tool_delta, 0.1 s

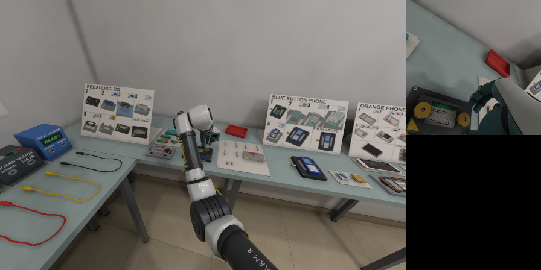R 39 395 537, 0 100 0, 46 0 89, 32, tips 15 24 124, 24 70 125, 6 70 126, -10 40 66, -21 39 60. Base. Camera 461, 3 53 85, 100 -5 0

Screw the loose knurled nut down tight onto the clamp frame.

R494497482501511495508t500496500i500504500m500504499r500500500l501500499 B500500500
